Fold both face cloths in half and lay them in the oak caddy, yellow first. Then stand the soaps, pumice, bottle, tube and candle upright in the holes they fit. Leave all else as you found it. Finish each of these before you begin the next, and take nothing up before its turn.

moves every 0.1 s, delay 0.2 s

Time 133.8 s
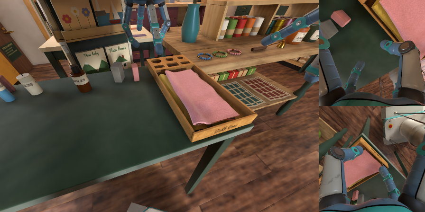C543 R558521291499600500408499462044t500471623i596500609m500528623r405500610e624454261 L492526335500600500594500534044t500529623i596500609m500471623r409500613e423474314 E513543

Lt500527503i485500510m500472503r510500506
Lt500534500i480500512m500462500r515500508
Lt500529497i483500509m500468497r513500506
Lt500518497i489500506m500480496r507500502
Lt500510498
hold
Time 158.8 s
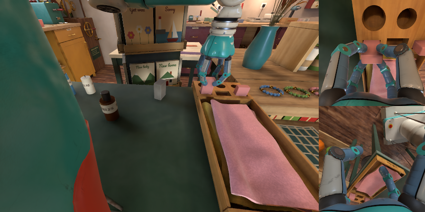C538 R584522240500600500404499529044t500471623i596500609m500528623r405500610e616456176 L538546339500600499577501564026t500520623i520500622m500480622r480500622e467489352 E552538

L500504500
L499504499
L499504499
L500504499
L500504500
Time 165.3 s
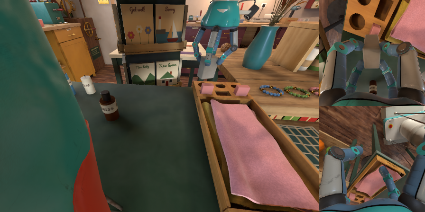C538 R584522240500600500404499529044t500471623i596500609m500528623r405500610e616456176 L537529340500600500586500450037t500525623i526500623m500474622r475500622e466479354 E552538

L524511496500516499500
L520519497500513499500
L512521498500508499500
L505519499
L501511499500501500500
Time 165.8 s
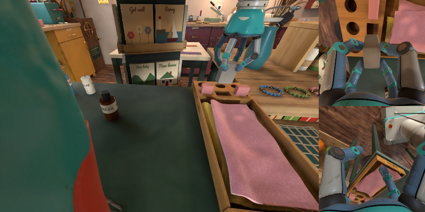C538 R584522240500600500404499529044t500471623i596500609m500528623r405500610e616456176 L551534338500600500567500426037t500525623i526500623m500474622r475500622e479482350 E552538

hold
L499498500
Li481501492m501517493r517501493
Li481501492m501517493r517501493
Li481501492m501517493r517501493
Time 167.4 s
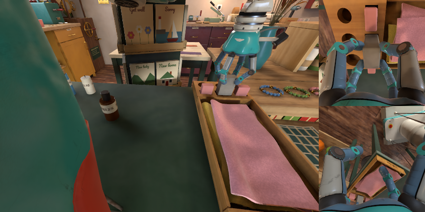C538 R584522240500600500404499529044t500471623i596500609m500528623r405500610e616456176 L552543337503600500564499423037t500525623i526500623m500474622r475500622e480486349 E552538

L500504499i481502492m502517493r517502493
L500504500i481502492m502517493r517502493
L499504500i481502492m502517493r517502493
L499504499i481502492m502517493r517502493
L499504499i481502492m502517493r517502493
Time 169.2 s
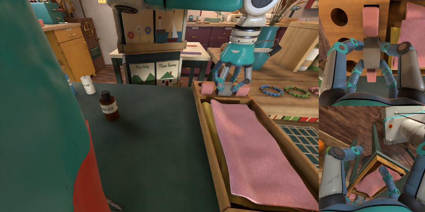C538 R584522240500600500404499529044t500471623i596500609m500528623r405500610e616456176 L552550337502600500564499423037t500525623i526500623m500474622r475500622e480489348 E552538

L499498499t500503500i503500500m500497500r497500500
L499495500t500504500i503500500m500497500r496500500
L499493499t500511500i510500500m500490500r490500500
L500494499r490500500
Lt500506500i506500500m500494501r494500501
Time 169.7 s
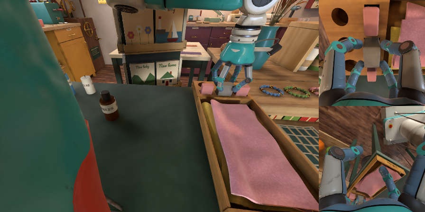C538 R584522240500600500404499529044t500471623i596500609m500528623r405500610e616456176 L552549338502600500564499423046t500530623i530500623m500470623r470500622e480489348 E552538

hold
L499498500
hold
R499496499 L499495499
R499490499e501501499 L499490499e500489500
R499483500e501499498 L500483500e501480500
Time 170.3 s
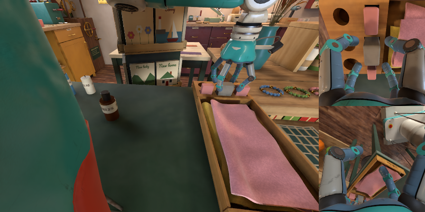C538 R584522240499600500404499529044t500471623i596500609m500528623r405500610e616456176 L552548338502600500564499423061t500537623i537500623m500463624r463500623e480488349 E552538

R500478500e501494499 L500477500e501477500
R500476499e500490498 L499476499e500477500
R499477499e500488499 L499477499e500478500
R499481499e500489500 L499481499e500481499
R499480500e500487500 L499479499e500479499
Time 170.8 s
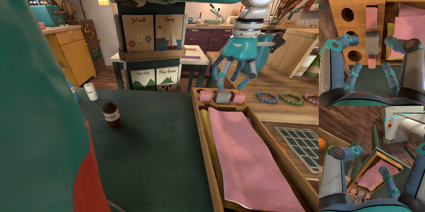C538 R584520240499600500404499529044t500471623i596500609m500528623r405500610e616461175 L552546338503600500564499423061t500537623i537500623m500463624r463500623e480487349 E552538

R499476500e500484500 L500476500e500476499
R499477499e500484500 L500477500e500477499
R499477499e500484500 L499477499e500477499
R500477500e500484500 L499477499e500477500
R500478500e500485500 L499477500e500477500
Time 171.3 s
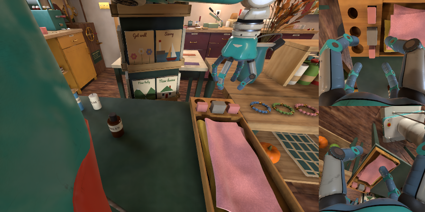C538 R584521240499600500404499529044t500471623i596500609m500528623r405500610e616465175 L553547338503600500564499423061t500537623i537500623m500463624r463500623e480487348 E552538

R499478499e500485500 L499478500e500478500
R499479499e500486500 L499479499e500479500
R499480499e500488500 L499481499e501480500
R499484499e500491500 L500484499e501482499
R499491500e500496500 L500490500e501487499
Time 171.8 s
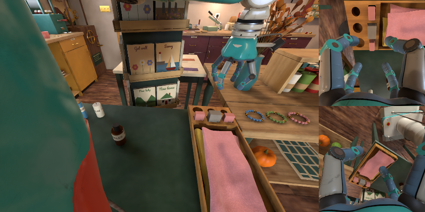C538 R584521240499600500404499529044t500471623i596500609m500528623r405500610e616468175 L552546338502600500564499423061t500537623i537500623m500463624r463500623e480485348 E552538

R499496500e500501500
hold
hold
L499497499
hold
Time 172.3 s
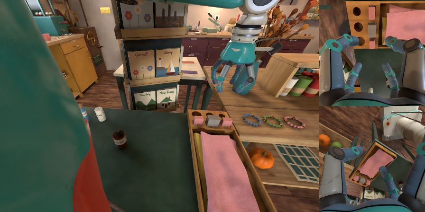C538 R584523240499600500404499529044t500471623i596500609m500528623r405500610e616471175 L552549338502600500564499423061t500537623i537500623m500463624r463500623e480485348 E552538

L495499498
L487502497500499500500
L476505495
L464508492500499500500
L456510489500498501500
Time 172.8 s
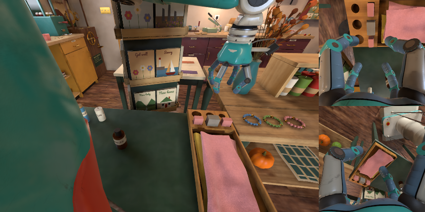C538 R584523240499600500404499529044t500471623i596500609m500528623r405500610e616471175 L549549337502600500564499424061t500537623i537500623m500463624r463500623e478485349 E552538

L453511488500498501500
L452511489
L452512489500498501500
L451512488
L451512488500498500500
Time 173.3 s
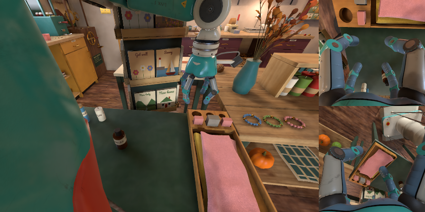C538 R584523240499600500404499529044t500471623i596500609m500528623r405500610e616471175 L525556331502600501566499425061t500537623i537500623m500463624r463500623e459486354 E552538

L452512489500498500500
L452512489
L452512489500499501500
L452512488500498501500
L452512489500498501500
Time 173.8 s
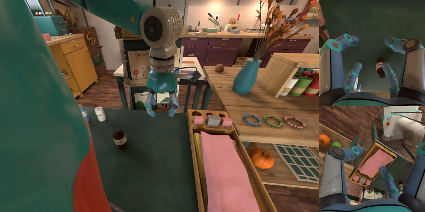C538 R584523240499600500404499529044t500471623i596500609m500528623r405500610e616471175 L499563324502600500569499427061t500537623i537500623m500463624r463500623e438485353 E552538

L453512489
L455511489500499500500
L460510490
L466509492500499501500
L474508494
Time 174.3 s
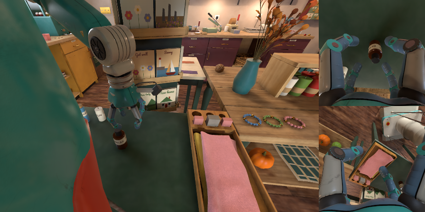C538 R584523240499600500404499529044t500471623i596500609m500528623r405500610e616471175 L474569317501600500571500429061t500537623i537500623m500463624r463500623e419482349 E552538

L483505497500500500500
L492501498
hold
hold
L500499500
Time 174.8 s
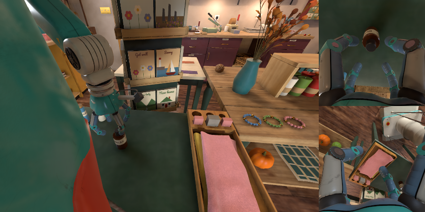C538 R584523240499600500404499529044t500471623i596500609m500528623r405500610e616471175 L464572315500600500571500430061t500537623i537500623m500463624r463500623e412479346 E552538

hold
hold
L500500500
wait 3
L500507501t500495500i495500500m500506500r505500500
L501515501
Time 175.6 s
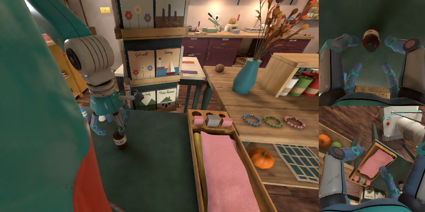C538 R584523240499600500404499529044t500471623i596500609m500528623r405500610e616471175 L464573315500600500571500430061t500537623i537500623m500463624r463500623e412479346 E552538

L500519501t500495500i495500500m500506500r506500500
L500520501t500495500i495500500m500506500r506500500e505515500
L500519499t500495500i495500500m500506500r506500500e507515500
L500516499t500495500i495500500m500506500r506500500
L499509500t500495500i495500500m500506500r506500500
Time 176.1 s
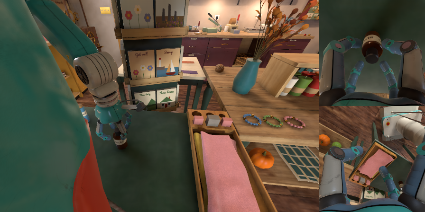C538 R584523240499600500404499529044t500471623i596500609m500528623r405500610e616471175 L464582315500600500571500430047t500531623i531500623m500470624r470500623e414485346 E552538

L499502500t500495500i495500500m500506500r506500500
Lt500495500i495500500m500506500r506500500
Lt500501500i495500500m500501499r501500499
Lt500496498i495500498m500508497r507500497
Lt500490496i488500495m500515493r514500494
L500498500t500486494i483500492m500519491r519500491
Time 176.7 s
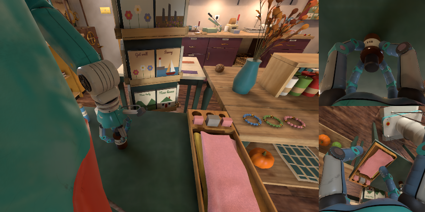C538 R584523240499600500404499529044t500471623i596500609m500528623r405500610e616471175 L464585315500600500571500430037t500526624i526500624m500475624r475500624e415488346 E552538

L501495500t500489496i486500494m500516493r515500494
L503489501t500490496m500515494
L507484503i487500495
L520481509
L533482515t500488496i485500494m500517493r517500493
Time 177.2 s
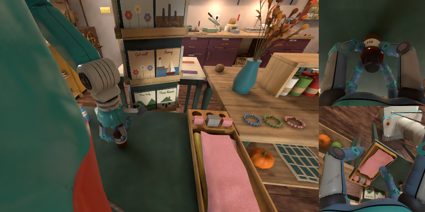C538 R584523240499600500404499529044t500471623i596500609m500528623r405500610e616471175 L465583315500600500571500430034t500525623i524500623m500477623r476500623e415487346 E552538

L542485518t500487495i483500493m500519492r519500492
L545489519t500486494i481500492m500521491r521500491
L545490520
L545490520500500500500r520500491
L545490520i481500491m500521490e533504506
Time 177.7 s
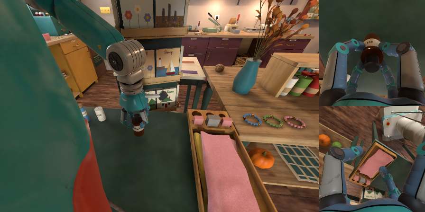C538 R584523240499600500404499529044t500471623i596500609m500528623r405500610e616471175 L482576324500600500571500429034t500524623i524500623m500477623r477500623e425487350 E552538

L545490520e535502505
L545490520
L545490520
L544490520
L544490520
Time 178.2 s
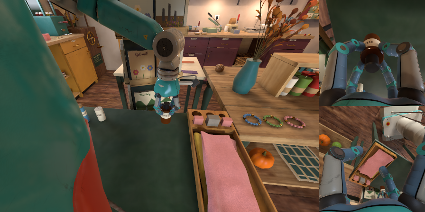C538 R584523240499600500404499529044t500471623i596500609m500528623r405500610e616471175 L507572336500600500571500429034t500524623i524500623m500477623r477500623e443490353 E552538

L544490520500500499500
L543492519
L537502516500500500500
L529513512
L516518507
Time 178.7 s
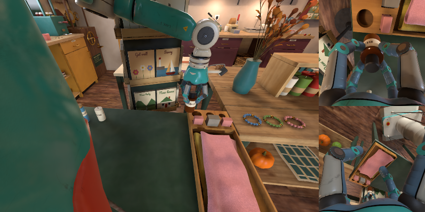C538 R584523240499600500404499529044t500471623i596500609m500528623r405500610e616471175 L532568348500600500571500429034t500524623i524500623m500477623r477500623e463492352 E552538

L506517503
L500510501
hold
L499498499
hold
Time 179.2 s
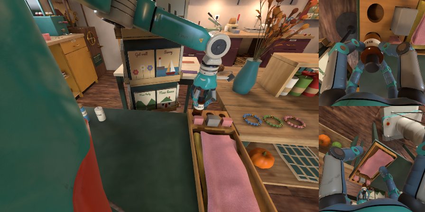C538 R584523240499600500404499529044t500471623i596500609m500528623r405500610e616471175 L540576352499600500571500429034t500524623i524500623m500477623r477500623e473497347 E552538

hold
hold
hold
L499497499
hold
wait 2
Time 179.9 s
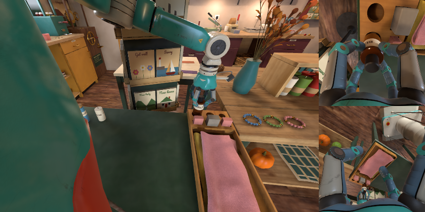C538 R584523240499600500404499529044t500471623i596500609m500528623r405500610e616471175 L540576352500600500571500429034t500524623i524500623m500477623r477500623e473497348 E552538

L499499499
L498501498500500499500
L498503498501500499500
L499503499
L500504499
L500504499
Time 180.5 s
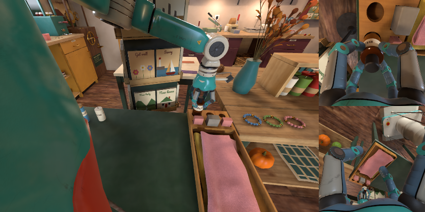C538 R584523240499600500404499529044t500471623i596500609m500528623r405500610e616471175 L540577351500600501571501429034t500524623i524500623m500477623r477500623e472497348 E552538

L499504499
L499504499t500486494i481501492m499520491r520501491
L499504499
L499503499
L499503500i481501492m499520491r520501491
